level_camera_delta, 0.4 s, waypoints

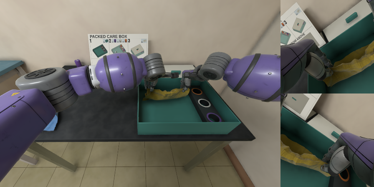R 231 346 428, -1 100 8, 0 -8 100, 1, tips 16 28 124, 21 43 123, 4 43 124, -12 47 122. L 60 348 427, 1 100 8, 0 8 -100, 0, tips 16 -33 124, 22 -46 124, 4 -44 124, -12 -47 122. Base. Head 0 42. Camera 439, 0 67 74, 100 0 0

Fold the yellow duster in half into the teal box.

R501542438503500500499t501516495i499494497m500497499r500500500 L499541439503500500500t502485495i498510495m500503499r500500500 B500500500 E500499
